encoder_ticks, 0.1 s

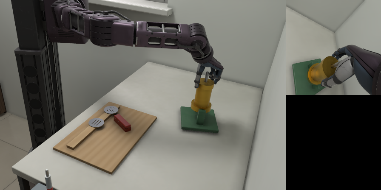R joints 99 60 -101 62 117 -58 -37, 585 -376 162, 0 0 -100, 84 54 0, 68, tips 13 -1 105, 20 79 106, 5 80 106, -8 34 55, -18 33 48. Torso joints 588. Base. Camera 335 -1200 569, 4 87 -49, 100 -1 6
3175,2732,900,2756,3375,1384,1626,68,13,-1,105,20,79,106,5,80,106,-8,34,55,-18,33,48,588,0,0,2048

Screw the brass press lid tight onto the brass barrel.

3168,2731,908,2748,3384,1377,1599,68,13,-1,105,20,79,106,5,80,105,-8,34,56,-18,33,49,588,0,0,2048
